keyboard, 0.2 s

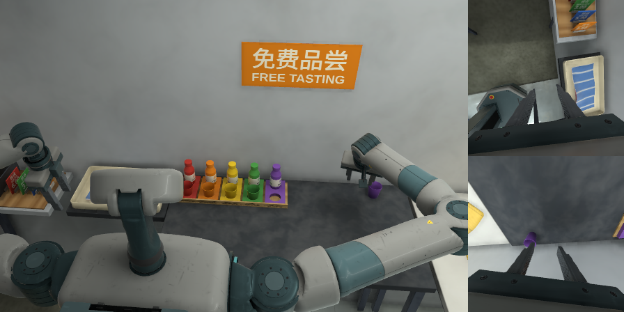R 415 955 1040, 18 87 46, -93 0 38, 59. L -536 887 896, 2 98 18, 10 -18 98, 59. Base. Camera 1076, -1 63 77, 100 1 0

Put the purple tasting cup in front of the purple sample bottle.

R> d28 f11 w7 e1
